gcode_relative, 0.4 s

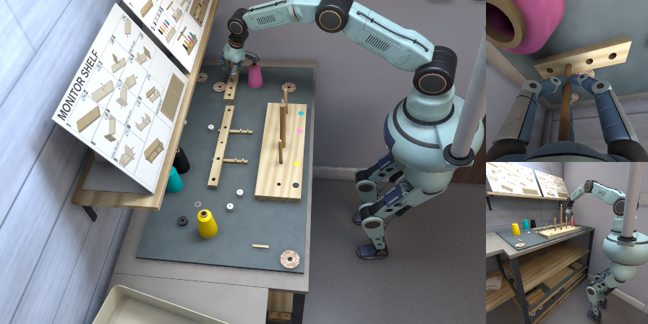R 669 -243 939, 23 -8 -97, 75 65 13, 6, tips 0 -10 147, 10 6 146, -10 6 147. Base. Camera 463 1076 2053, 9 -61 -79, -100 -6 -8

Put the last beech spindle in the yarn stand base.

G91 G1 X1.2 Y2.6 Z27.6 A-0.2 B-0.1 C0.0 S0.0
